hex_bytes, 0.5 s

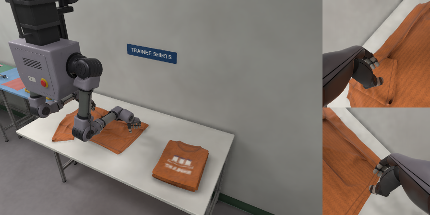R -192 1025 1327, 1 100 4, 24 -4 97, 37, tips 15 21 124, 23 73 125, 5 73 125, -13 73 122, -34 74 109. L -554 1018 1553, 0 100 0, -72 0 -69, 35, tips 15 -22 124, 23 -72 125, 5 -72 125, -13 -72 122, -33 -73 110. Base. Camera 1900, 1 53 85, 100 -2 0

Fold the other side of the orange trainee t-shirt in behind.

74C8957FB7CC7E29E190C7FE7E57FF80381C80180080D8007FF80D80080A80D8007BBB0C8007F480A6B791B7FF81F8008047DF8018007E48007FD7DF8017F87E0800800800800
